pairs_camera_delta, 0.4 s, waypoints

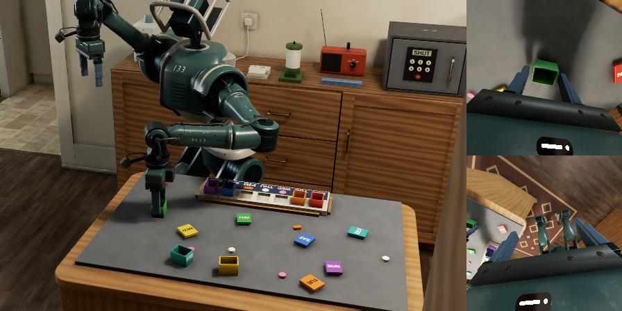R -441 -243 1921, -3 90 43, -54 -37 75, 110. L -207 135 1722, -1 91 42, 9 -42 90, 58. Base. Camera 905, 3 -90 -43

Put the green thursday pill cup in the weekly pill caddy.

R: position x=+0 y=+0 z=+0 | L: position x=+0 y=+4 z=+2 | base forward=+0 left=+0 turn_left=+0.0
